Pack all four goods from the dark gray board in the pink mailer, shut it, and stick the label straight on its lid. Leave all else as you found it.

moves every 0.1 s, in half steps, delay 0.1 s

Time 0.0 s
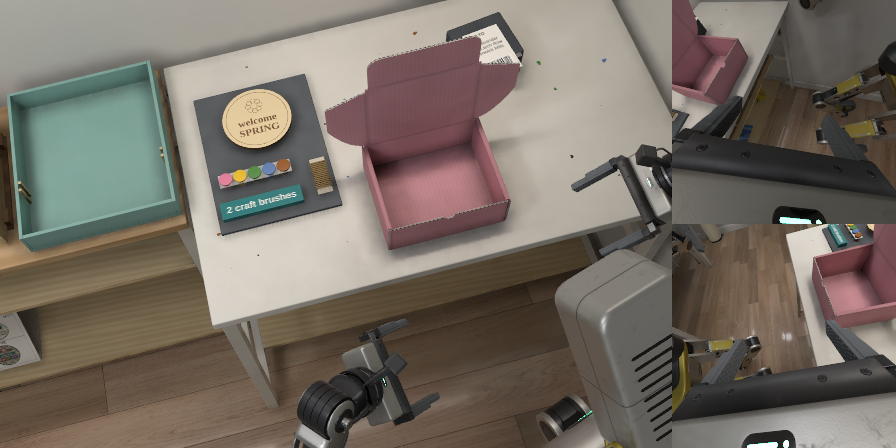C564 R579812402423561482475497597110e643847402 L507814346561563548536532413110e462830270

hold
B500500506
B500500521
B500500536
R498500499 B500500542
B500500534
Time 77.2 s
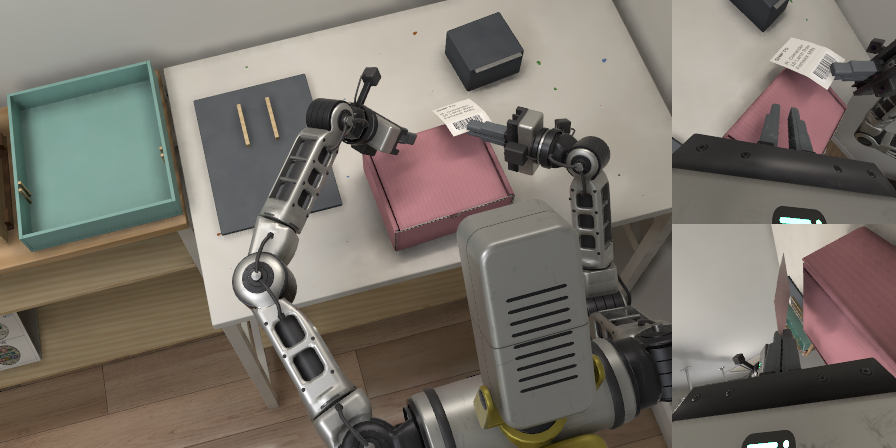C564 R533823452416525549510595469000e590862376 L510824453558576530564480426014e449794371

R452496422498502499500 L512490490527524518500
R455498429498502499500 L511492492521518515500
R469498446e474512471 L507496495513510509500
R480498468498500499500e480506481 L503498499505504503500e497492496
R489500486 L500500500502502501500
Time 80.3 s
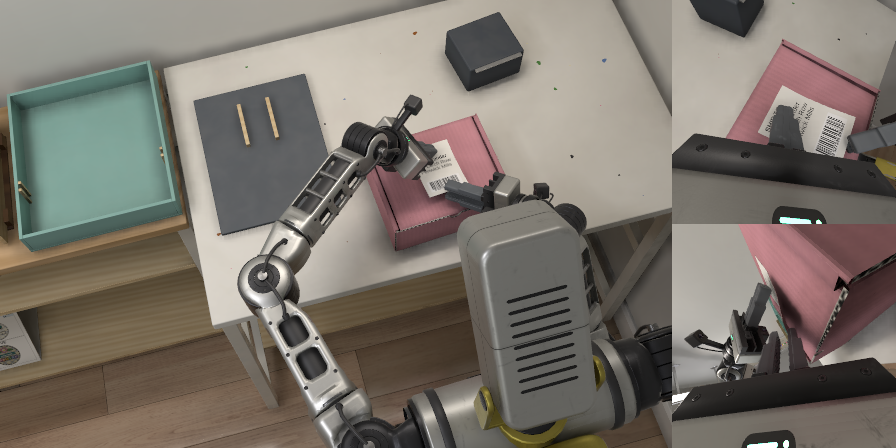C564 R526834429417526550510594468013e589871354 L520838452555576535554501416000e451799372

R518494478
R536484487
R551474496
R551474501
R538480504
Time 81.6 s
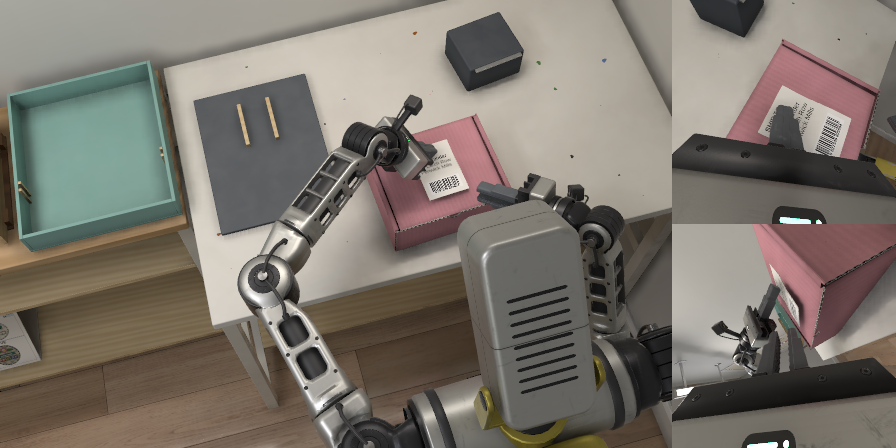C564 R538828426417526550510594468013e595870356 L520838452555576535554501416000e451799372

R501502503
hold
hold
R499502502 L500504500
L501490498496500503510
L504474487497500501509
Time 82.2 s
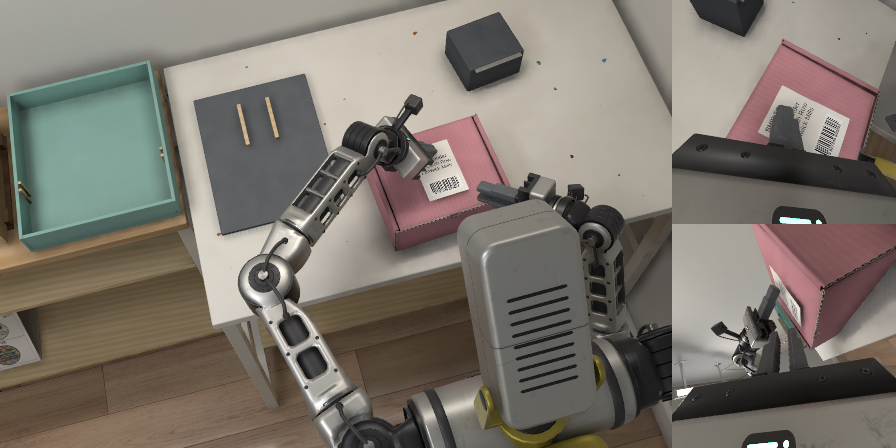C564 R539828426417526550510594467013e596870356 L520837452554577534554500416008e451798372

L510464471500500500518
L516476454
L519494445500500500504
L516514454
L510530471
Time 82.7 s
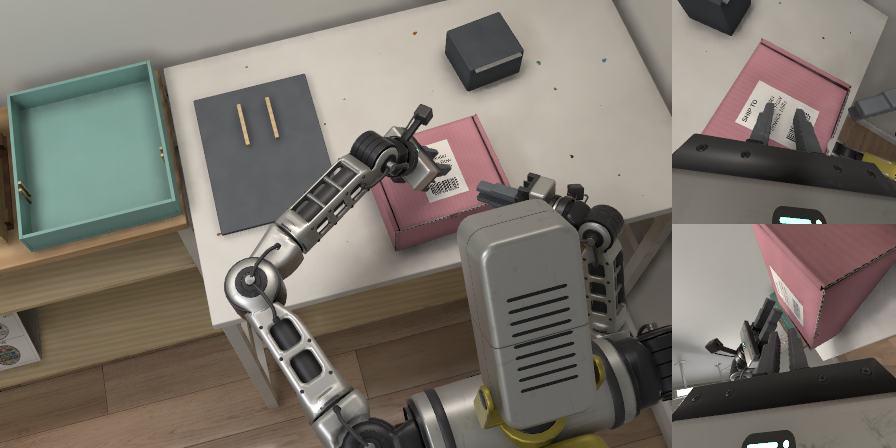C564 R538828426417526550510594468013e596870356 L524834440554577535554500416029e445795369

L504536487
L502530496
L500520500
L500518500
hold
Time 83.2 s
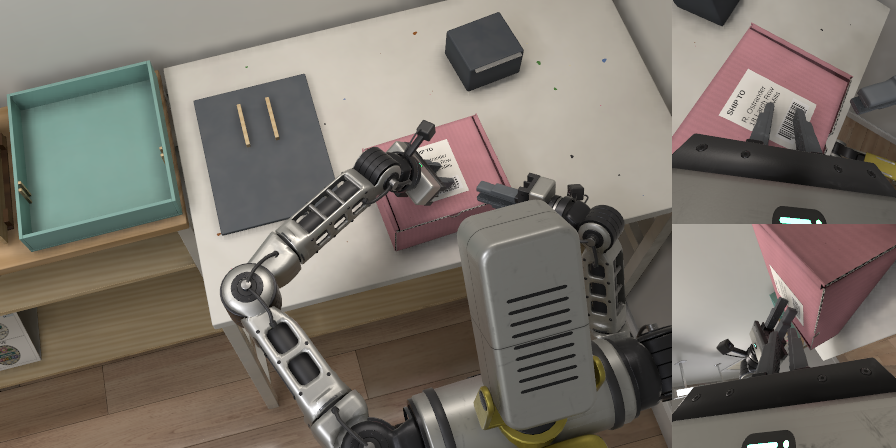C564 R538828426417526550510594468013e596870356 L524838439555576536554501416029e444797368

hold
R504496502500500500503 L500508500
R509490504500500500518 L496496498496500503505
R517480506 L484472492497500501500
R521470506500500500515 L470442485498500499511
R525466508 L449426472
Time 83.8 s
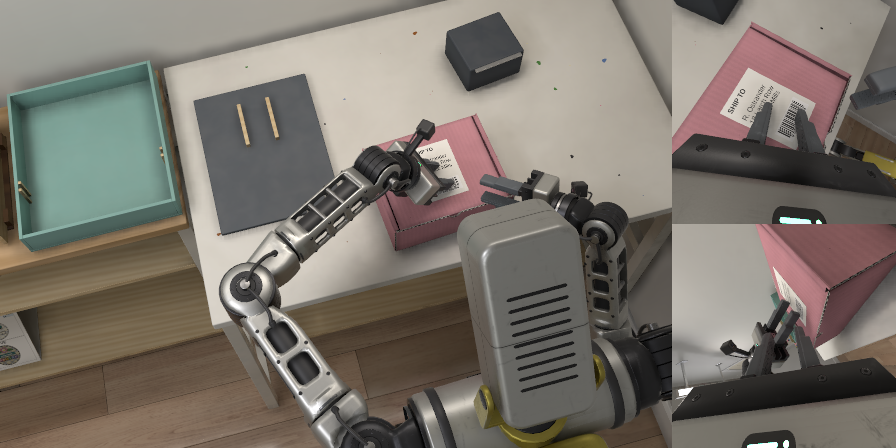C564 R541825427417526550510594468043e597869360 L522834438554577535554500416044e442795366

R525466508500500500515 L434424463500500500513
R523468507 L428426460
R521472506 L432430462e460468451
R515482505 L449448472
R507490504 L466466483
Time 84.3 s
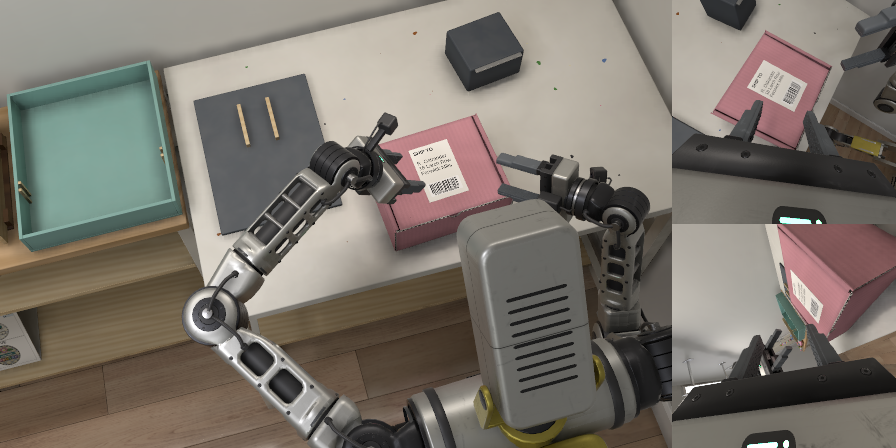C564 R547816429417526550510594468061e600866369 L505814429554576535554500416058e430787354

R504496502 L484486492
L496496498500502500503
hold
L500500500
hold
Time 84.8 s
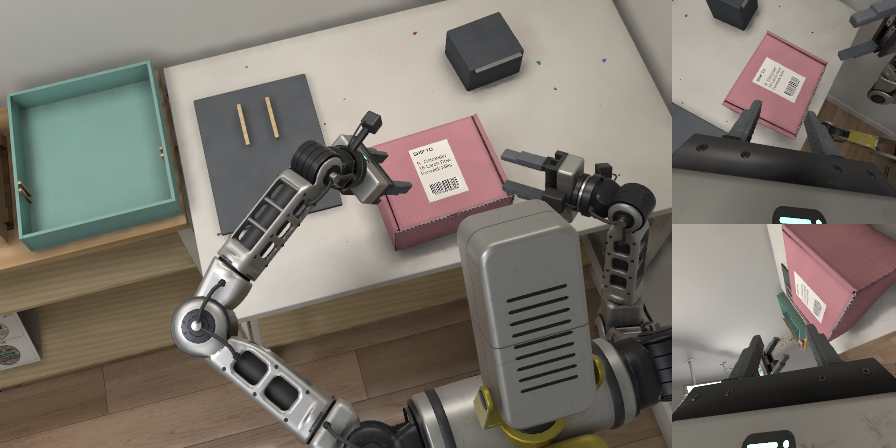C564 R548816429417526550510594468061e600866369 L502811427555576534553500415061e430787352

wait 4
R501498498
hold
R500500500
hold
hold
hold
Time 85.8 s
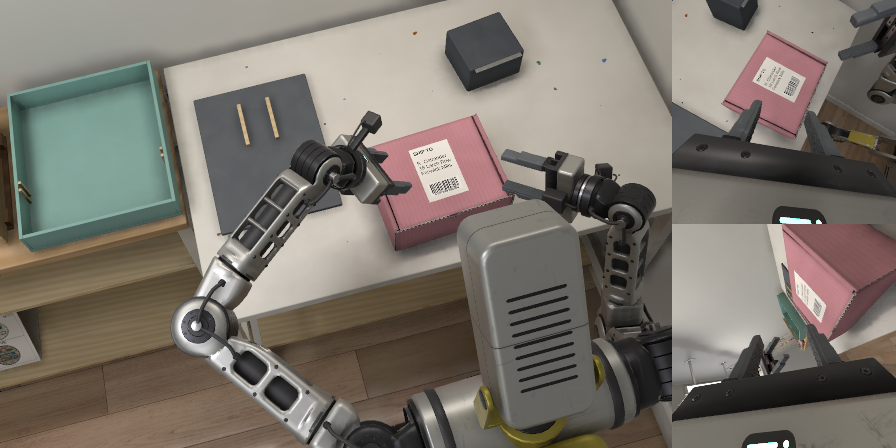C564 R548816429417526550510594468061e600866369 L502811427555576534553500415061e430787352

hold
hold
hold
hold
hold
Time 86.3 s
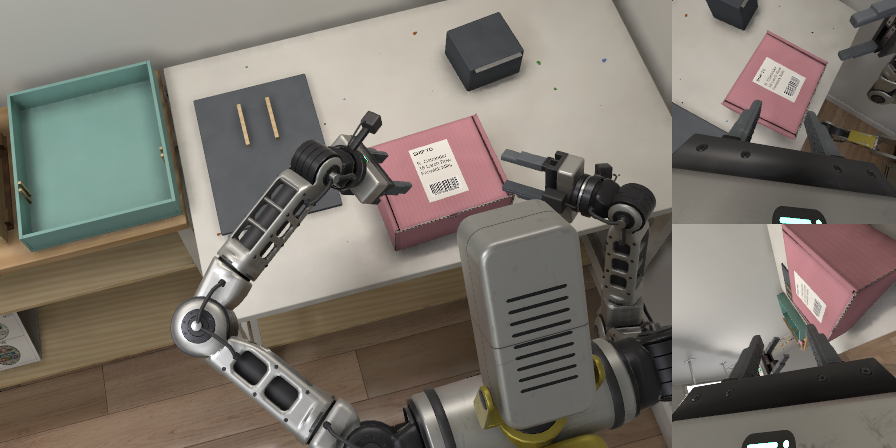C564 R548816429417526550510594468061e600866369 L502811427555576534553500415061e430787352

done
